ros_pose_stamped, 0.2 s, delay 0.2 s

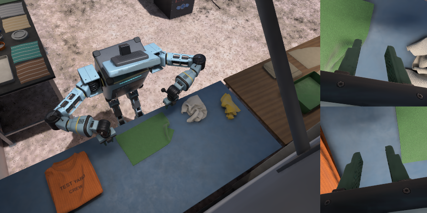R 427 -316 1003, 0 1 -100, -6 100 1, 37. L 361 207 964, -10 -1 -100, -6 100 0, 38. Base. Camera 1068 -401 2323, -45 33 -83, 52 85 6
right_pose: {position: {x: 0.4272, y: -0.3155, z: 1.0029}, orientation: {x: 0.029, y: -1.000, z: -0.003, w: 0.001}}
right_gripper: {position: 0.0375}
left_pose: {position: {x: 0.3606, y: 0.2068, z: 0.9642}, orientation: {x: 0.032, y: -0.998, z: 0.002, w: 0.048}}
left_gripper: {position: 0.0382}
base: {forward: 0.0000, left: 0.0000, turn_left: 0.000}

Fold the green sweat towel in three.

right_pose: {position: {x: 0.4271, y: -0.3130, z: 1.0040}, orientation: {x: 0.029, y: -1.000, z: -0.002, w: 0.001}}
left_pose: {position: {x: 0.3605, y: 0.2090, z: 0.9638}, orientation: {x: 0.032, y: -0.998, z: 0.003, w: 0.048}}
base: {forward: 0.0048, left: 0.0536, turn_left: 0.004}
